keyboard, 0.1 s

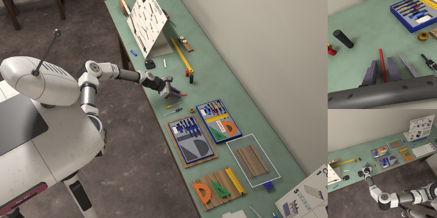R 61 1388 1224, 76 65 9, 11 0 -99, 25. Base. Camera 2186, -1 78 63, 100 1 0

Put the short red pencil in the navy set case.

> x18
